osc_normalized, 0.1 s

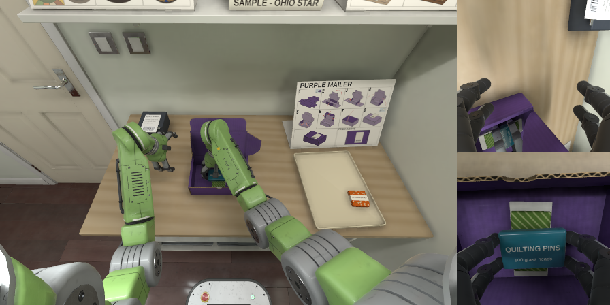R 545 45 33, 0 0 -100, 0 100 0, 79, tips 18 -49 147, 18 46 146, -18 47 146, -18 -48 146. L 579 231 138, 49 -10 -87, 87 -5 50, 110, tips 18 63 147, 18 -63 146, -18 -63 146, -18 64 146. Base. Head 0 53. Camera 108 1 762, 60 0 -80, 0 -100 0

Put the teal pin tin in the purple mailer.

[0.000, 0.000, 0.000, 0.000, 0.000, 0.000, -0.05, 0.000, -0.044, 0.000, 0.000, 0.069, 0.000, 0.000, 0.069, 0.000, 0.000, -0.069, 0.000, 0.000, 0.000, 0.000, 0.000, 0.000, 0.000, -0.75, 0.000, 0.000, 0.000, 0.000, 0.000, 0.000, 0.000, 0.000, 0.000, 0.000, 0.000, 0.000, 0.000, 0.000, 0.000, 0.000, 0.000]
